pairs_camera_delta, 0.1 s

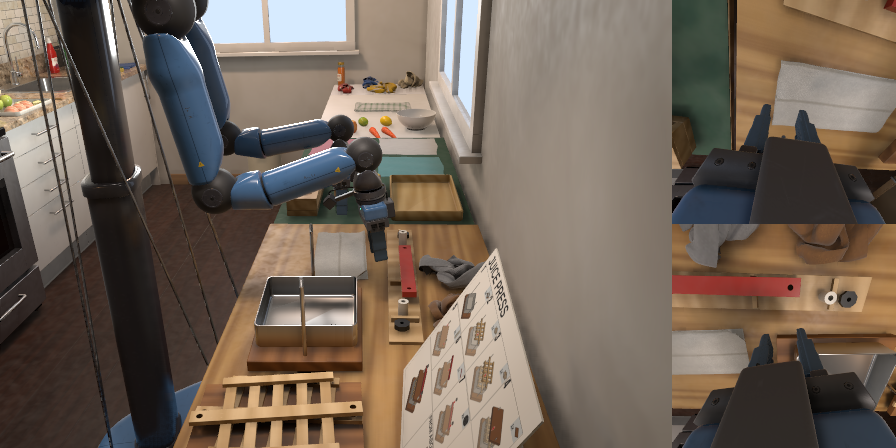R 94 60 1326, 16 91 39, 14 37 -92, 36. L 18 -44 1685, 3 95 30, -4 30 -95, 37. Base. Camera 709, -3 -92 -40

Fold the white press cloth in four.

R: position x=+0 y=+0 z=+0 | L: position x=+0 y=+4 z=+1 | base forward=+0 left=+0 turn_left=+0.0
